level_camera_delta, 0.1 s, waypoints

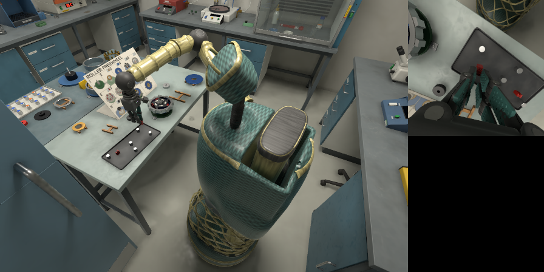R -354 721 781, -1 100 0, -22 -1 -97, 11. Base. Camera 837, 1 74 68, 100 -2 0

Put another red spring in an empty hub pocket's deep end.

R526497549501484500497 B500500500
